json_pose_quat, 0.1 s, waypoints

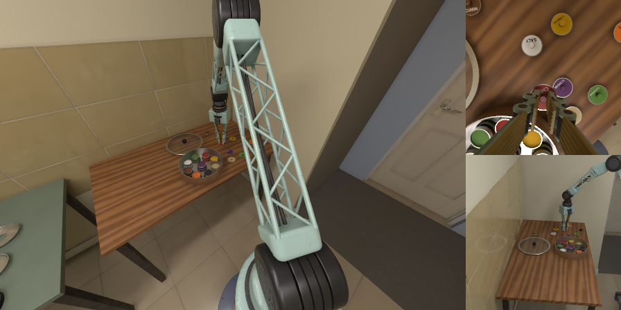R 817 -355 112, 0 -1 -100, -83 -56 0, 14. Base. Camera 46 157 769, 59 -47 -65, -62 -78 0
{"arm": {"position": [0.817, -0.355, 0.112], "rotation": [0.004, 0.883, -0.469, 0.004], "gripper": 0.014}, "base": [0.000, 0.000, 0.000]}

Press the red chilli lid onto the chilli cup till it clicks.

{"arm": {"position": [0.821, -0.277, 0.112], "rotation": [0.000, 0.881, -0.473, -0.001], "gripper": 0.000}}
